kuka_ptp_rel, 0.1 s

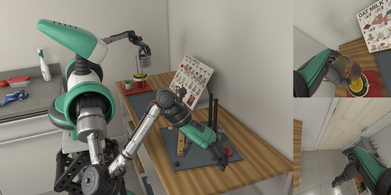R joints -6 62 58 117 53 -110 28, 335 -560 326, -1 0 -100, 77 -64 -1, 96, tips 15 -12 123, 21 106 124, 4 106 125, -13 107 122, -28 104 102. L joints -42 111 34 43 119 -53 -13, 509 716 267, 1 0 -100, -92 -39 -1, 83, tips 16 0 124, 20 -98 125, 3 -98 125, -13 -92 122, -27 -91 108. Torso joints 267. Base. Camera 58 -1062 816, 21 87 -44, 96 -28 -8

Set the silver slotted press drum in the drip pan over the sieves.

R: PTP_REL {A1 -0.01, A2 0.03, A3 -0.06, A4 -0.09, A5 -0.01, A6 0.07, A7 -0.01}
L: PTP_REL {A1 2.88, A2 -2.91, A3 -1.14, A4 2.63, A5 -2.97, A6 0.34, A7 0.48}
L: GRIP(68.6)
